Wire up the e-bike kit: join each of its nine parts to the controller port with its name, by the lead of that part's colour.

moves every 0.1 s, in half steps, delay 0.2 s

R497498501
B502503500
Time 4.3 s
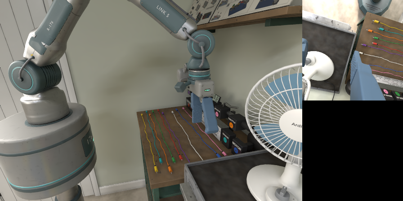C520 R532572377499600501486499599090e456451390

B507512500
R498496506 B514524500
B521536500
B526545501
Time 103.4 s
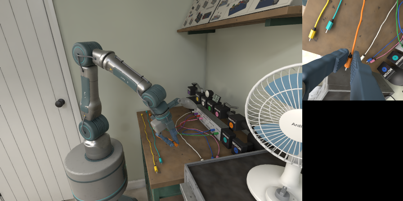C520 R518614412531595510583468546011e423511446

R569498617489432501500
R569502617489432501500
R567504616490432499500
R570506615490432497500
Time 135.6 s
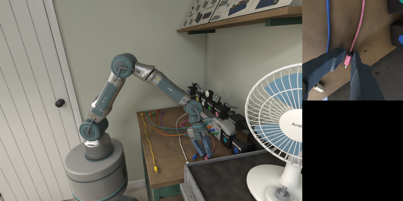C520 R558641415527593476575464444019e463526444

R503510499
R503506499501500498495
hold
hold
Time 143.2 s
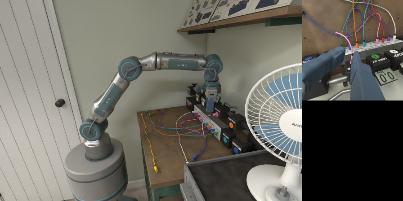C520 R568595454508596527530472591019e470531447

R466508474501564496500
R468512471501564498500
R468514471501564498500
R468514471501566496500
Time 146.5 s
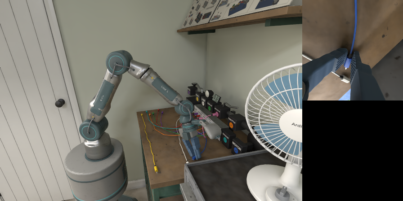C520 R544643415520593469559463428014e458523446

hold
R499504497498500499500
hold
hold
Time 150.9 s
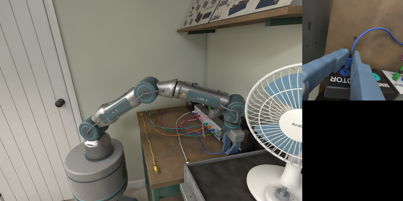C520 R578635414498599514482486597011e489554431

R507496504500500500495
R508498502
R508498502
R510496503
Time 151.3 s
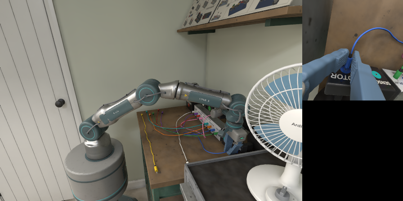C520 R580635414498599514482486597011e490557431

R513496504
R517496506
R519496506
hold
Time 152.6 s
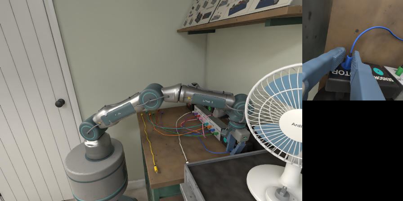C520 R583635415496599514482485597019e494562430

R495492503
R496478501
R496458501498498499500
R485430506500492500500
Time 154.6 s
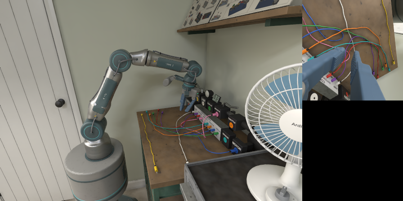C520 R534605480478596515418473551019e457522459

R429506616503470505500
R429504616503470505500
R429504616504470506500
R429506614504470506500
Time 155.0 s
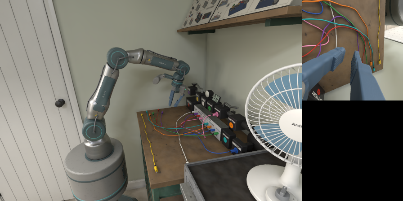C520 R519606504472595511410470532019e451520467

R429508614502470507500
R429508614502470507500
R428508613503470505500
R425518608503472505500
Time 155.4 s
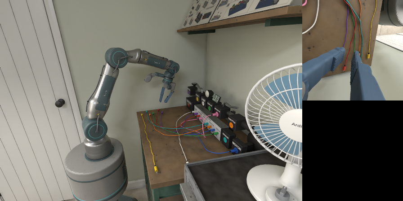C520 R505608528467594505407466511019e448520476

R424534599502474507500
R427560582503480505500
R432582560503484503500
R444588530
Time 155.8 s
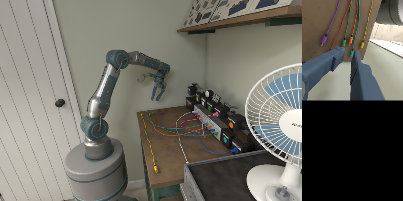C520 R489613550463593498408463492019e447523488

R457582509501498503500
R471562499
R482542498502500501500
R492518498
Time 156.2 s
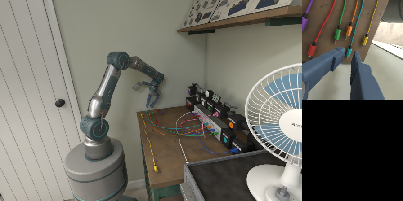C520 R478631555461592496409461487019e446526496

hold
hold
hold
hold
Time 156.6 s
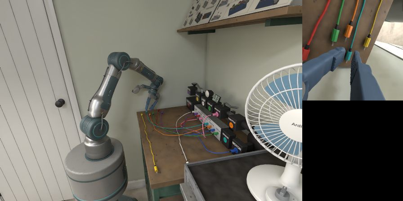C520 R477635555462592497409462486019e446527497

hold
R497498495
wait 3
R494510498
R489524496
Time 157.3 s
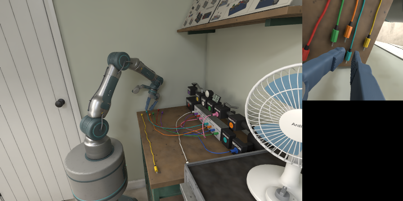C520 R477635555462592497409462486019e446527496

R486530498
R486526498500502500495
R490520499
R492514498
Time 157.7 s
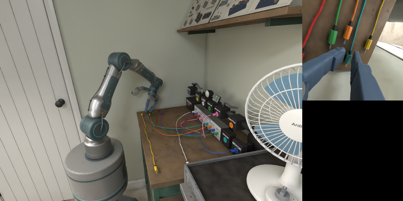C520 R476639555462592497409461487019e447528498

R494508498
R494508498
R497506497501500503495
hold
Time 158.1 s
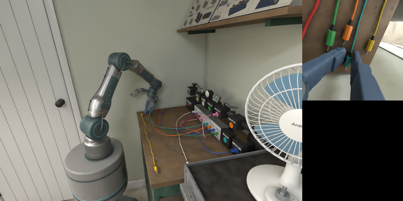C520 R474642555462593497408462487014e447528498

R497502497
hold
R497502497500500500497
hold
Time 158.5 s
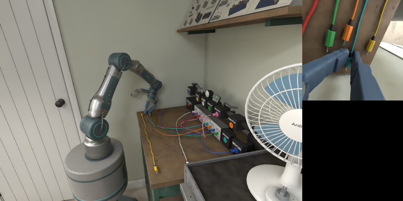C520 R474643555462592498409462487011e447528498

hold
R497486497
R499464496
R506432487500506500500
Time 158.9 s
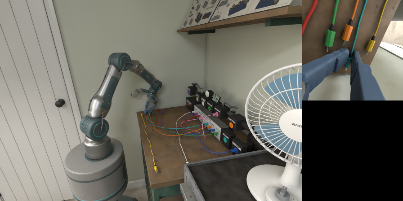C520 R474643555462592498408462487011e447528498

R516410478501514498500
R526394464503522499500
R536388455503526499500
R543392445503530497500
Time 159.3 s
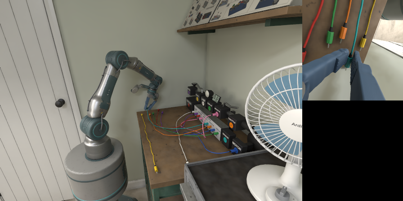C520 R476631553462592500408462491011e444524493

R548402436501534496500
R555422421501536496500
R563442409501536496500
R568466400501536496500
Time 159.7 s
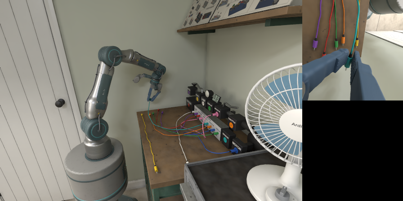C520 R485609542465593510407464511011e438517479

R571484397501536496500
R573496393501536496500
R573500393501534496500
R573502393499534496500
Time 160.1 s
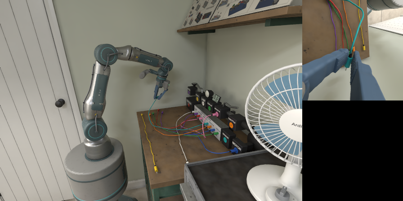C520 R499601522471594520413465535011e436514469

R573504393500534494500
R573504393500536494500
R573502391497536495500
R575502392497534495500
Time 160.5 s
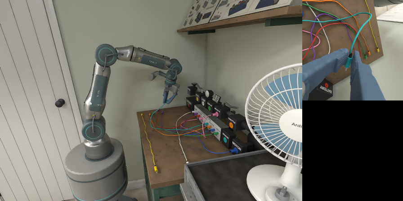C520 R514602500479594528424467555011e439514461

R574504394497534495500
R573504393498536493500
R573504391498536493500
R573502391497534495500
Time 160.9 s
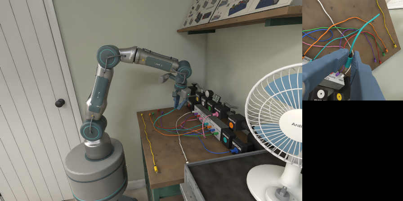C520 R528602481488594531437468571011e445516455

R574504394497534495500
R576508396497534495500
R575518398496534494500
R577542411496530494500
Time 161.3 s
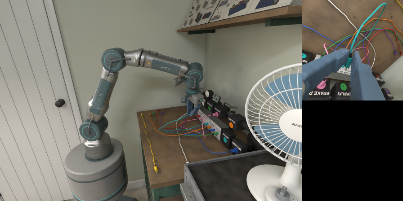C520 R543602458499595533456470585011e453520447

R575568432497524495500
R564594464499516497500
R552608489
R540602507
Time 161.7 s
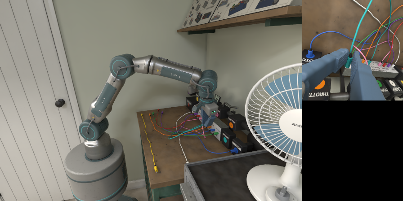C520 R561611436509595530478472594011e465528440

R531584508
R523560507
R517538507
R508516507
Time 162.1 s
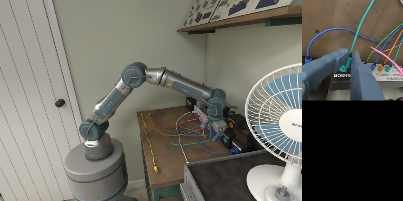C520 R570629435510595530481473594011e476538437

hold
hold
R497498501
hold
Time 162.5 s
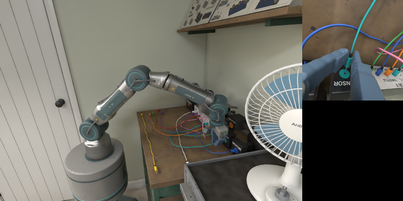C520 R573636436511595529481473594011e479541437

hold
R497498503
R496498505
hold
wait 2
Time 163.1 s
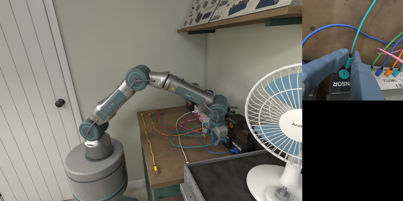C520 R573637436511595529481473594011e479541437

R504496501
R508496501
R508496502
R508496502
R507496504
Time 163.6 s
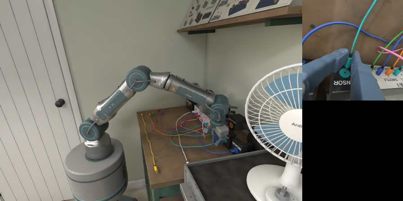C520 R574637436511595529481473594011e480541437

R508496502
R508496502
R506494502
R503492503
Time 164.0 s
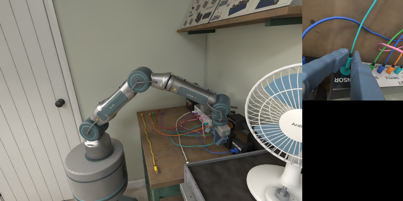C520 R576636436511595529481473594011e481543437

R503490503
R508490502
R510492503
R506494502
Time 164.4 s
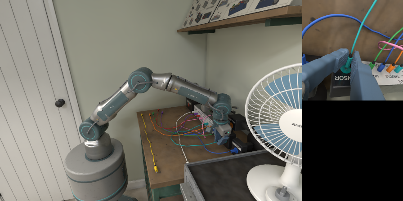C520 R577636437510595529481473594011e482544437

hold
hold
R497498501500500500500
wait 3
R497498501500500500506
hold
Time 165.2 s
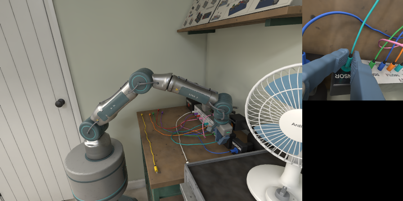C520 R578635437510595529481473594011e483545437

hold
R497496501
R499498504499502496500
R502506507502506486500
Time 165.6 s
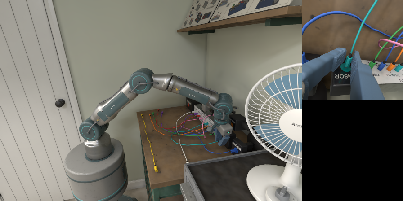C520 R578636437510595530481473594017e483545437

R502510507504510482500
R499506502502508486500
hold
R497498501
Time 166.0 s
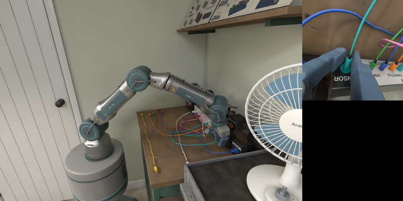C520 R578637438519593530483473595017e480542438

hold
R497498501500500500483
hold
hold
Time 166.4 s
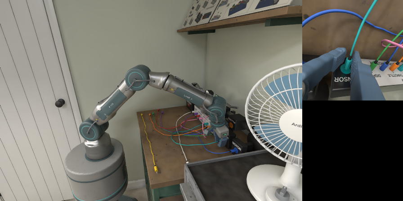C520 R578638437521593530483473595017e479540438

hold
hold
hold
hold
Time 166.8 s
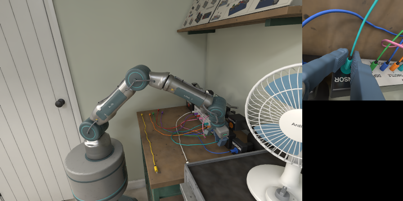C520 R578638437521593530483473595012e479541438

R501496503
R506496502
R511496504
R514494502499500502500
R516494503
R513494504499500502500
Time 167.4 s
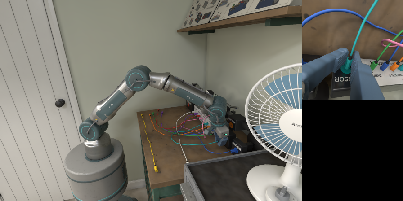C520 R579638437520593530483473595012e480541437

R508494502497500503500
R508494502497500503500
hold
hold
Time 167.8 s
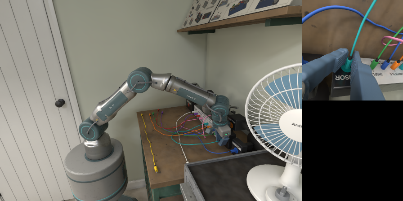C520 R580637438517594530484473595012e482544438

R504496501
R501498503500500500510
R499498502500500500504
hold
R499498504
R497494503
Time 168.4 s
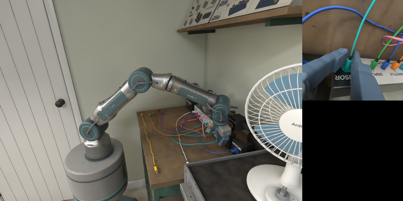C520 R580637438516594529485473595013e482544438

R494480498
R490458492
R480430485500506500500
R466406481499516502500
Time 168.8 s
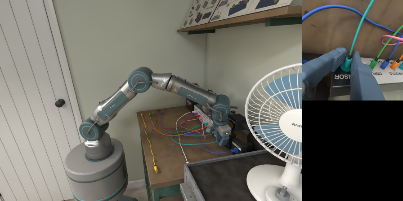C520 R580636438516594529485473595016e481543438

R450390480501528504500
R437388482503536505503
R415404477504546506500
R397428469504552506500
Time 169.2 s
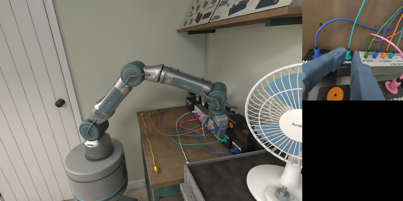C520 R573619434518594528496473596016e472534438

R382460462504554506500
R377486458507554504500
R375502457507554504500
R373508457507552504500
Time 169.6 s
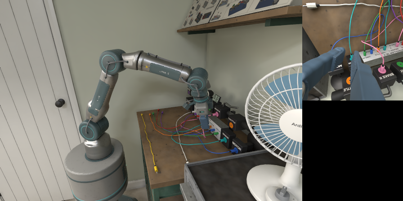C520 R553604427524594523531470590019e450519440

R373510459505552504500
R373512457505552504500
R373512457506552502500
R374514455506552502500
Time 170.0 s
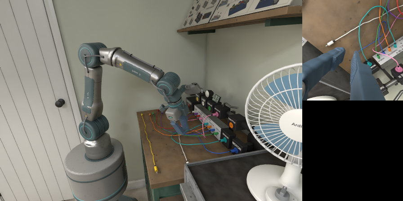C520 R527605418530594518563466569019e427512445

R376518455506552502500
R382532455506550502500
R409564462504544501500
R447592470504536501500
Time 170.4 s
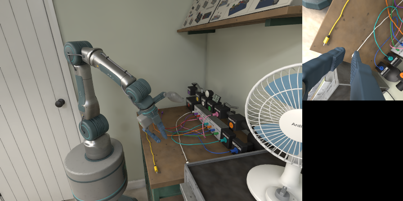C520 R504608410535593511583464543019e408509453

R487600483502522501500
R515588494
R521564500
R516542501
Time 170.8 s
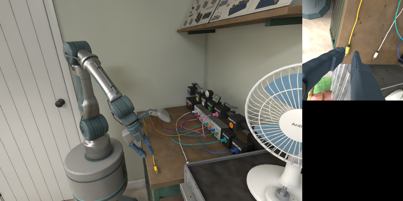C520 R489625403538592504591462514019e409509453

R506518502
hold
hold
hold
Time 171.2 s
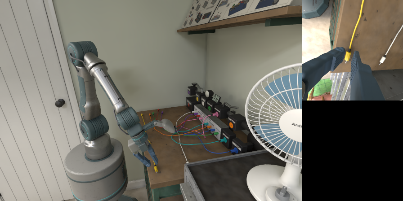C520 R492636403537593504592463514019e417510446

hold
hold
R504512501
R508526502
R510532503500498500500
